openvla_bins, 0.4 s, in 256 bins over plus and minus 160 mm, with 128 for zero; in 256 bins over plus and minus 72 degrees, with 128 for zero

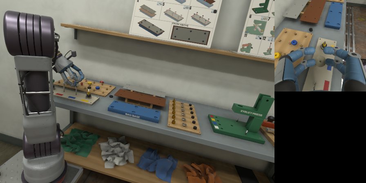R -291 -45 831, 59 74 32, 5 37 -93, 18, tips 18 -19 129, 18 15 128, -18 21 131, -18 -20 131. Base. Camera 379, 15 -92 -36

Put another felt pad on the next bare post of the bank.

126 133 131 128 128 128 36 128 128 128 128 128 128 128 128 128 128 128 128 128 128 128
